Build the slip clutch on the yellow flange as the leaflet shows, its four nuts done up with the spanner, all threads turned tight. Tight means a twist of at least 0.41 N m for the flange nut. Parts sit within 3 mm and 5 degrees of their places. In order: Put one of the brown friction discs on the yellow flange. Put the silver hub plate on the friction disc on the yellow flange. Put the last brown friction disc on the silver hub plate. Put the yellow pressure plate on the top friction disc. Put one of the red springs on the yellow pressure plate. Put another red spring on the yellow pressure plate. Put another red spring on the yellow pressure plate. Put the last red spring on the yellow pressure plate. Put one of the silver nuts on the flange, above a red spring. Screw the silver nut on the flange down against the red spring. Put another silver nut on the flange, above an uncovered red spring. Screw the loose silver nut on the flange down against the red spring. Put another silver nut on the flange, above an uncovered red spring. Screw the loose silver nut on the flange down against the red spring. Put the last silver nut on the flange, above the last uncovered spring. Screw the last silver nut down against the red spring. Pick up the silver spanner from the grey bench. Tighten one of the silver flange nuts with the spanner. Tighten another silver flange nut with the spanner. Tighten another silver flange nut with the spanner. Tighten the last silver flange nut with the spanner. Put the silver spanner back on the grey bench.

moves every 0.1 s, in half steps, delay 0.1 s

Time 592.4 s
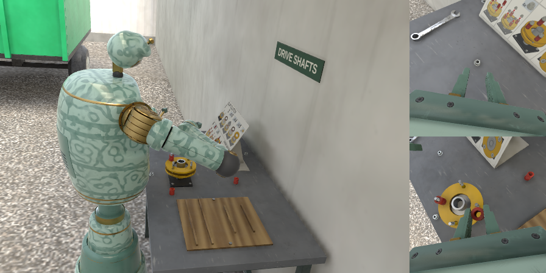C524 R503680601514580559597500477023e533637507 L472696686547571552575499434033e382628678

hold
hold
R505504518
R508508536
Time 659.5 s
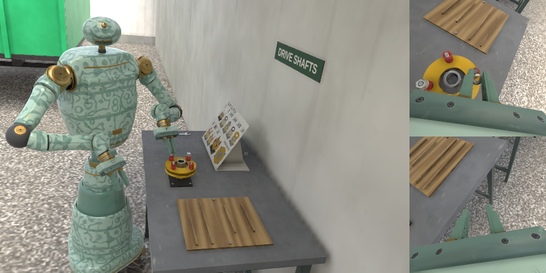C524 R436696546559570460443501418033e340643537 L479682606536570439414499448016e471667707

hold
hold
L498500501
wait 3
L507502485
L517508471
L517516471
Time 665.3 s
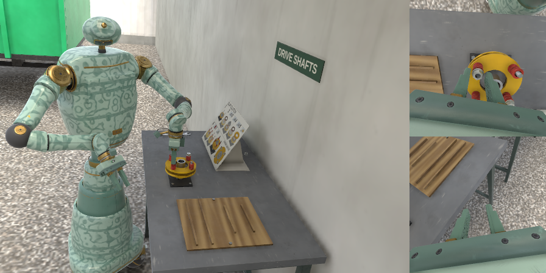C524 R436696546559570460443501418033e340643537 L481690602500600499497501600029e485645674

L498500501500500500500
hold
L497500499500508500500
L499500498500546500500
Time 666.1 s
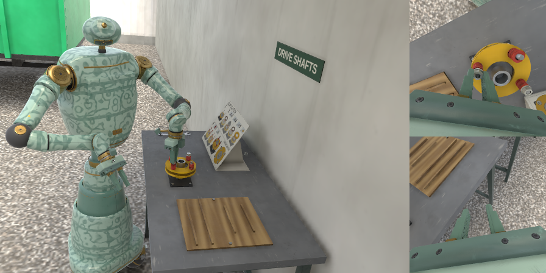C524 R436696546559570460443500418033e340643537 L481690602500600500550500586016e483647674

L499500498498614501500
L499500498498614501500
L497500499500614500500e488514496
L497500499500614500500
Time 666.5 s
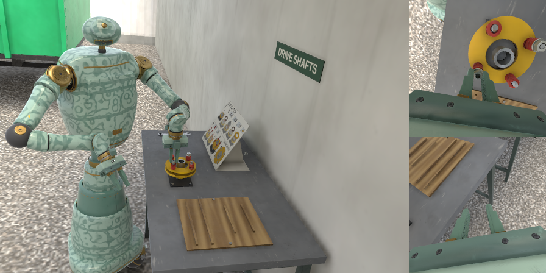C524 R436696546559570460443500418033e340643537 L481690602500600500598501520016e482649673

L497500499498614501500
L497500499498614501500e488512496
L496500498500614500500
L496500498500612500500e487512495
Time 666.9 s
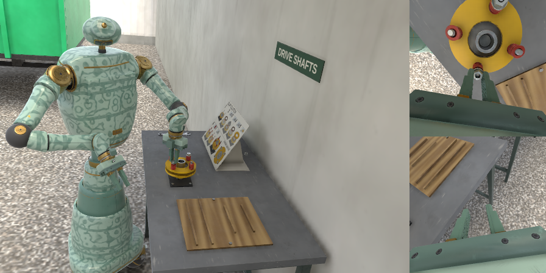C524 R436696546559570460443500418033e340643537 L482691602500600499580500440016e479652673

L496500498501614502500
L497500499501614502500e487514495
L497500499498614501500
L497500499498614501500
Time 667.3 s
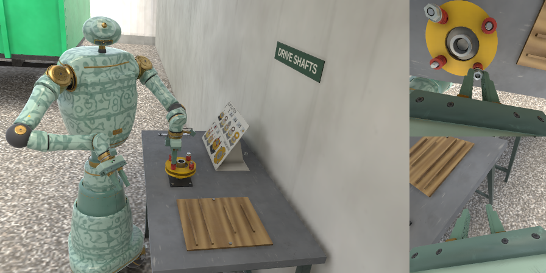C524 R437696546559570460443501418033e340643537 L482691602500600500508500400016e477654672

L497500499498614501500
L497500499500614500500e500498500
L497500499501614502500
L497500499499612503500
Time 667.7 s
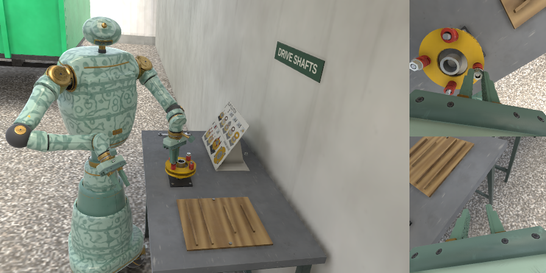C524 R436696546559570460443500418033e340643537 L482691602500600499430500428016e476655672

L497500499498612501500e503500501
L497500499500612500500
L497500499500614500500
L497500499501614502500
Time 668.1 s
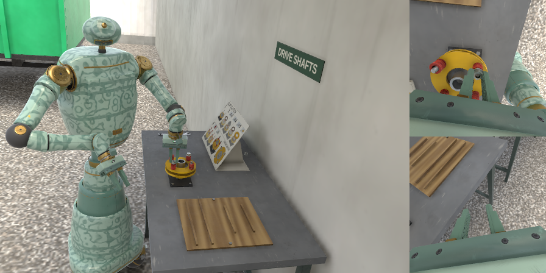C524 R436696546559570460443500418033e340643537 L482691602500600499400500504016e476655672

L497500499501604502500
L497500499498566501500e489508498
L497498499498524501500
hold
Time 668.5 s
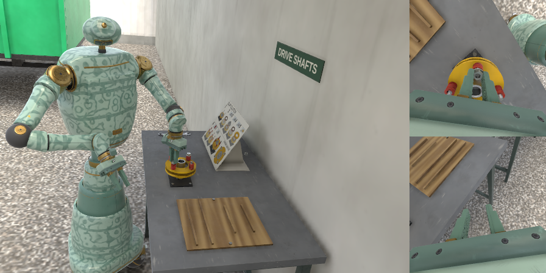C524 R436696546559570460443500418033e340643537 L481691602500600499426500568016e475656671

hold
L497498499500498500510
hold
hold
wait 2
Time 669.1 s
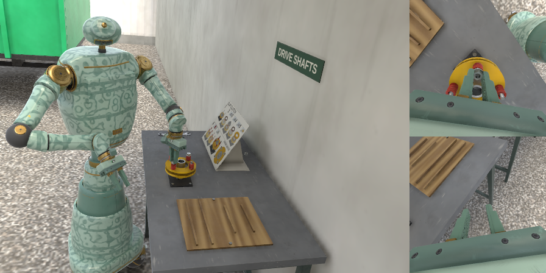C524 R437696546559570460443500418033e340643537 L481691602500600499428501569016e474656671

hold
L500500500500492500500
L501500502500452500500
L501500502500408500500
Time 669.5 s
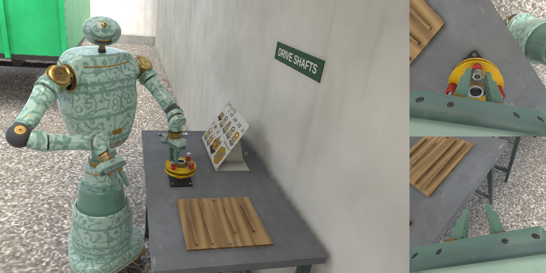C524 R436696546559570460443501418033e340643537 L481691601500600499423500564026e474656671

L500498500500388500500e509494503
L500500500500384500500
L500500500500382500500
L501498502500384500500
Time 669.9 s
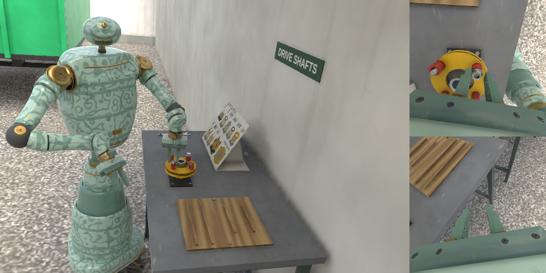C524 R436696546559570460443501418033e340643537 L481691601500600500401499486026e477655672

L498498501500386500500e508492504
L498498501500384500500
L498500501500384500500
L501500502500384500500e509490503
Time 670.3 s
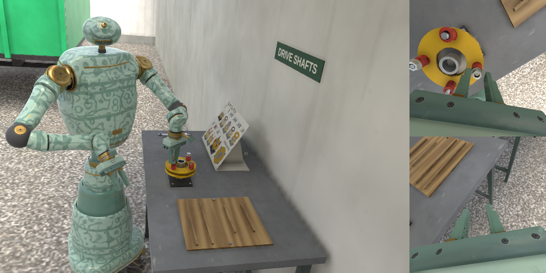C524 R436696546559570460443501418033e340643537 L481691601499600499447499415026e479652673

L500500500500384500500
L500498500500384500500
L500498500502384499500e508490502
L498498501502384499500
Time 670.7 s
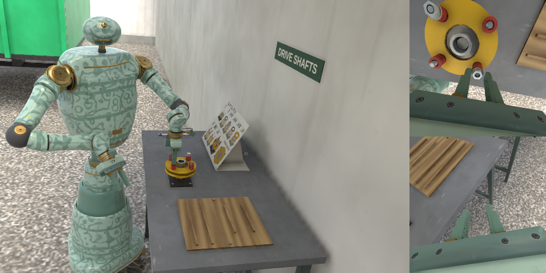C524 R436696546559570460443501418033e340643537 L481691601499600499531499405026e481649673

L498498501500384500500
L501498502500386500500
L501500502500384500500e506492501
L500500500500384500500
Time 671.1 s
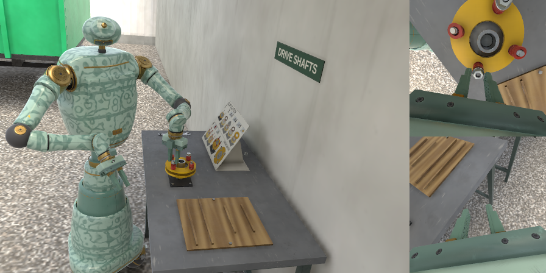C524 R436696546559570460443501418033e340643537 L481691602500600500593500462026e484647674

L498500501500384500500
L500498500500384500500
L500498500500384500500e507490500
L498500501500384500500
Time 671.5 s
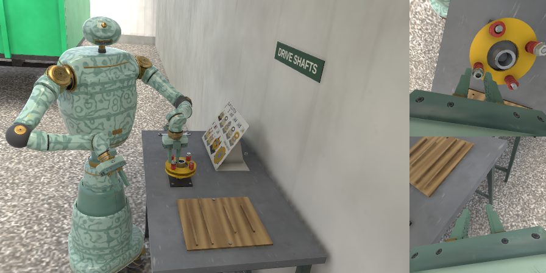C524 R436696546559570460443501418033e340643537 L481691601500600499588501547026e485644674

L498500501500384500500
L500498500500392500500
L501498502500434500500
L501498502500476500487
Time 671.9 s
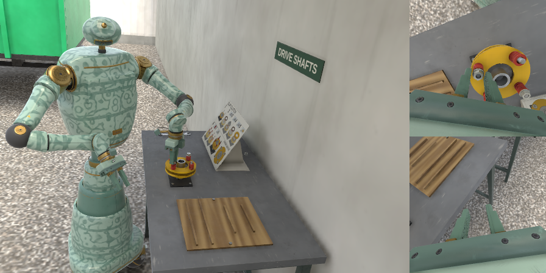C524 R436696546559570460443501418033e340643537 L481691601499600500528500596026e487641674

hold
hold
hold
L497500499500508500500
L497500499500548500500e493512500
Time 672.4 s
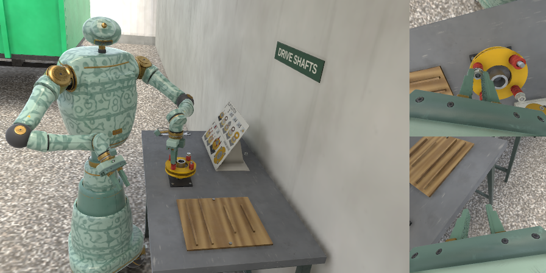C524 R436696546559570460443501418033e340643537 L481691602499600500523500597016e487641674

L497500499498590501500
L497500499498610501500
L497500499500614500500
L497500499500614500500e489516498
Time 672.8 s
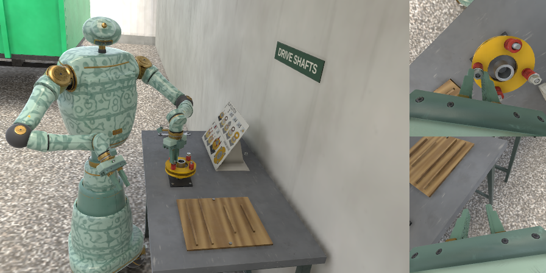C524 R436696546559570460443500418033e340643537 L481691602499600499571501571016e486643674

L497500499500614500500
L497500499500616500500
L497500499500616500500e489514498
L497500499500616500500
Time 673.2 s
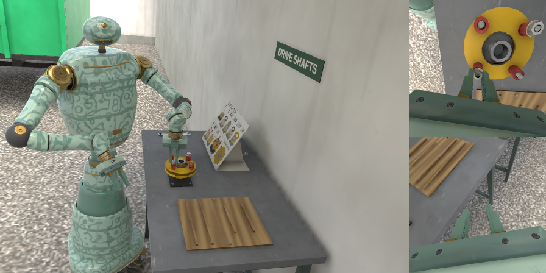C524 R436696546559570460443500418033e340643537 L481691602500600499600500494016e484646674

L497500499501614502500
L497500499501616502500e489514498
L497500499498614501500
L497500499498614501500
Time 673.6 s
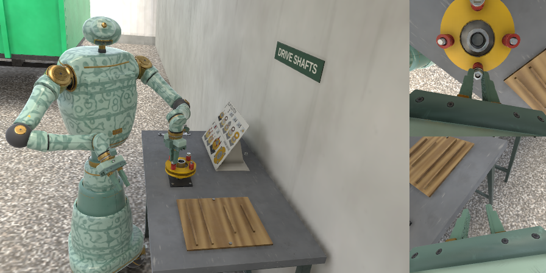C524 R436696546559570460443500418033e340643537 L481691602500600500561500421016e482648673

L497500499500614500500e488514496
L497500499500616500500
L497500499500616500500
L497500499500616500500e488514496
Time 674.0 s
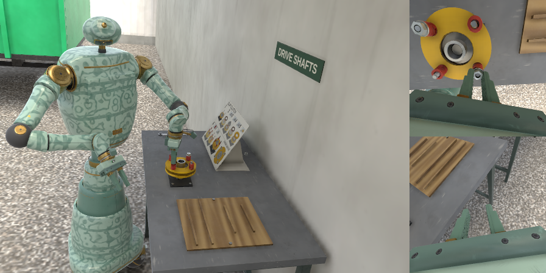C524 R436696546559570460443501418033e340643537 L481691602500600499481499402016e480651673

L497500499501614502500
L497500499501614502500
L497500499498614501500e488512496
L497500499498614501500
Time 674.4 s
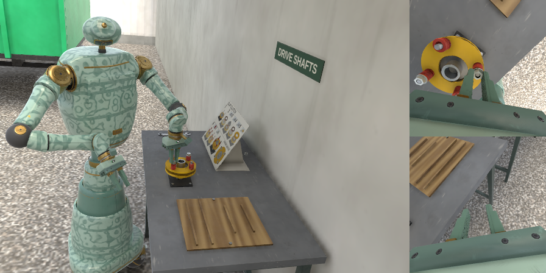C524 R436696546559570460443501418033e340643537 L481691602500600500413500450016e478653672

L497500499499614503500
L497500499501614502500e487512495
L497500499500608500500
L497500499498568501500
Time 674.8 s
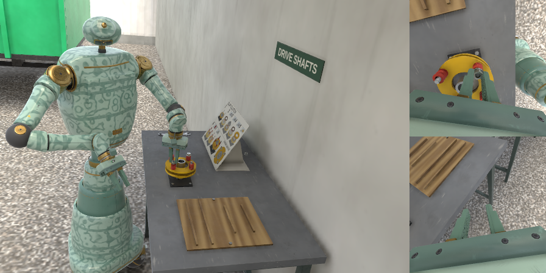C524 R436696546559570460443500418033e340643537 L482691602500600500405500532016e476655672

hold
hold
hold
L497500499500500500510
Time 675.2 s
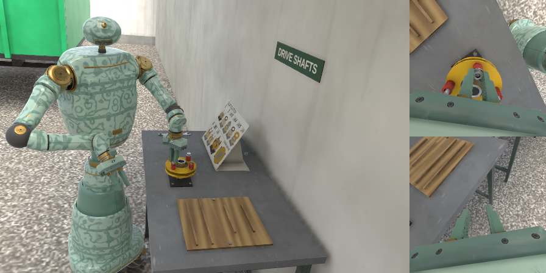C524 R436696546559570460443501418033e340643537 L482691602500600499419500559016e475656672

hold
hold
hold
L500498500500474500500
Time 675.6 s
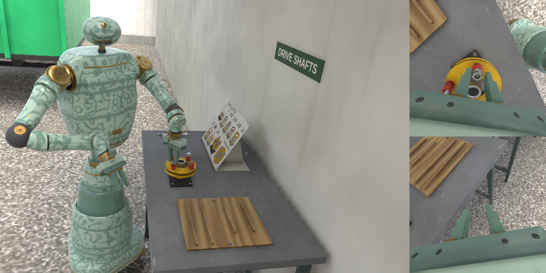C524 R436696546559570460443501418033e340643537 L481691601500600499419500559026e475656672

L500498500500428500500
L500498500500394500500e507494503
L499500503500384500500
L498500501500384500500
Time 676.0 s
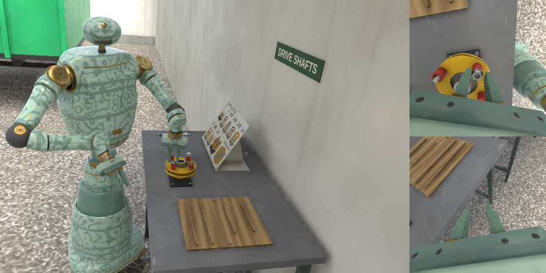C524 R436696546559570460443501418033e340643537 L481691601500600499400500506026e476655672

L500498500500384500500
L500500500500384500500e507492503
L501500502500384500500
L500498500500386500500
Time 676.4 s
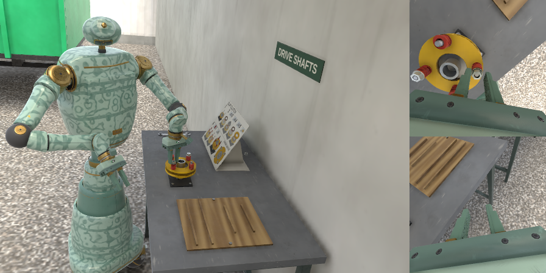C524 R436696546559570460443501418033e340643537 L481691601499600499432499427026e478653672

L500498500500386500500
L498500501500384500500e508494502
L498498501502384499500
L500498500502384499500
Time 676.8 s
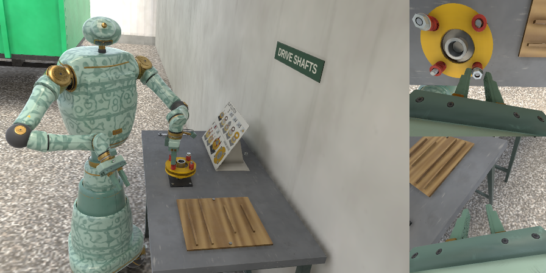C524 R436696546559570460443501418033e340643537 L481691601499600499511499401026e481650673

L501498502500384500500e507490503
L501500502500382500500
L498500501500384500500
L500500500500384500500
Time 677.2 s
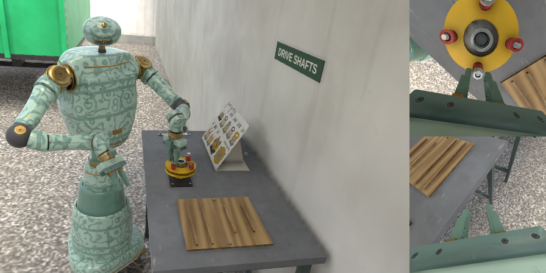C524 R436696546559570460443500418033e340643537 L481691602499600500583500445026e482648673

L500498500500384500500e508490502
L500498500500384500500
L498500501500384500500
L498498501500384500500
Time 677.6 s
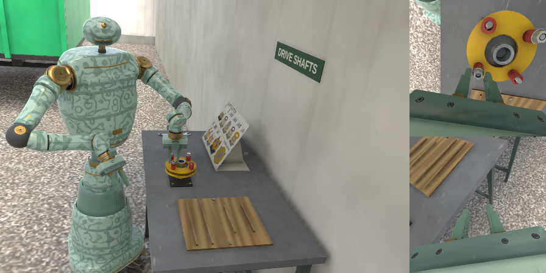C524 R436696546559570460443501418033e340643537 L481691601500600499596501529026e485645674

L498498501500384500500e506490501
L500498500500384500500
L501500502500384500500
L501500502500410500500
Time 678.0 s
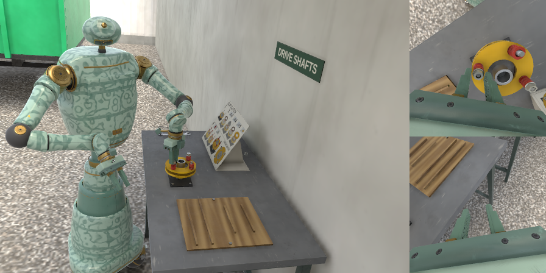C524 R436696546559570460443501418033e340643537 L481691601499600500540501592026e486642674

L500500500500456500500
L500498500500490500487
L498498501
hold
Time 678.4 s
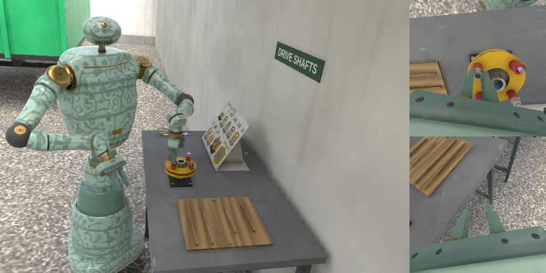C524 R436696546559570460443501418033e340643537 L481691602499600500510500599016e487641674

hold
L497498499500526500500
L497498499500572500500e493514500
L497498499498604501500
L497498499498616501500
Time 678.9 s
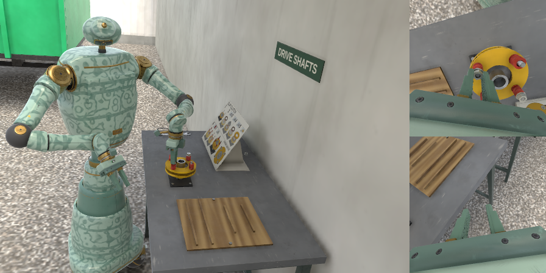C524 R437696546559570460443501418033e340643537 L481691602500600500534500594016e487642674

L497498499500618500500
L497498499500618500500e489516498
L497498499500618500500
L497498499500618500500
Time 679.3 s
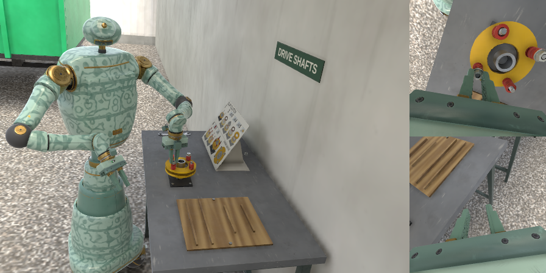C524 R437696546559570460443500418033e340643537 L481691602500600500594500535016e485645674

L497498499501618502500
L497498499501618502500e488516496
L497498499498616501500
L497498499498618501500
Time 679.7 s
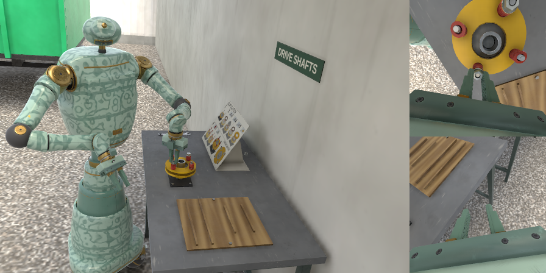C524 R437696546559570460443500418033e340643537 L481691602500600500587500450016e483647674

L497498499500618500500
L497498499500618500500e488512496
L497498499500616500500
L497498499500616500500
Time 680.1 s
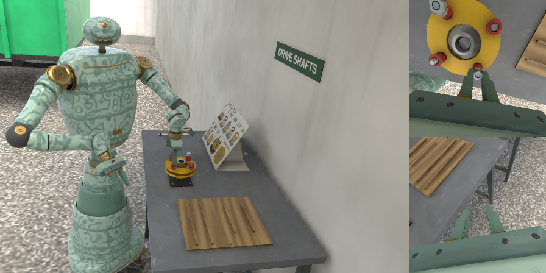C524 R437696546559570460443500418033e340643537 L481691602500600499517499401016e481650673

L497498499501618502500e488512496
L497498499501618502500
L497498499500616500500
L497498499498616501500
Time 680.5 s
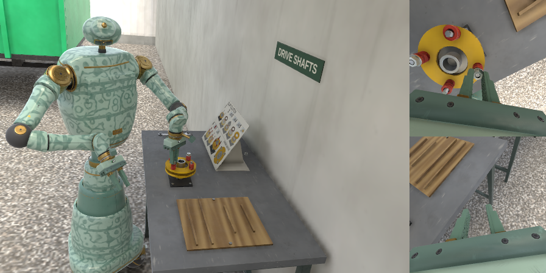C524 R436696546559570460443500418033e340643537 L482691602500600500436500423016e479652673

L497498499498618501500e488514496
L497498499500618500500
L497498499500616500500
L497498499501616502500e487510495
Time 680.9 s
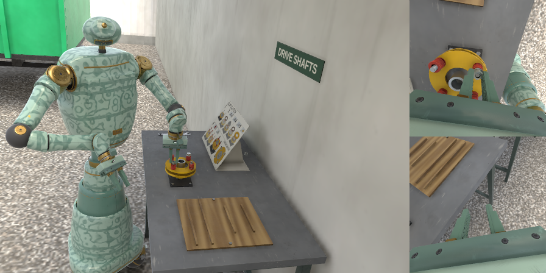C524 R437696546559570460443501418033e340643537 L482691602500600499400500500016e477655672

L497498499501590502500
L497498499498542501500
L497498499498512501500
hold
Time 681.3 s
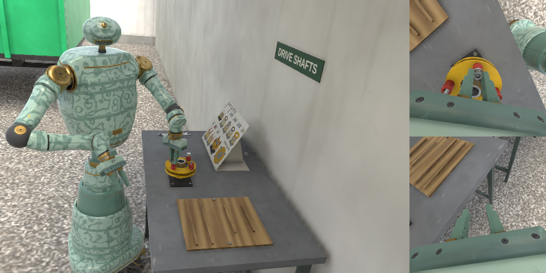C524 R436696546559570460443501418033e340643537 L482691602500600499419500558016e475656672

hold
L497498499500498500510
hold
hold
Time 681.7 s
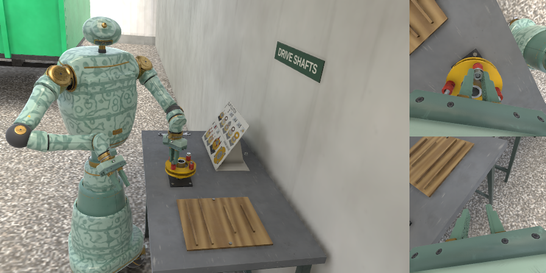C524 R437696546559570460443500418033e340643537 L482691602500600499420500559018e475656672

hold
L500500500500474500500
L500500500500430500500
L501500502500400500500
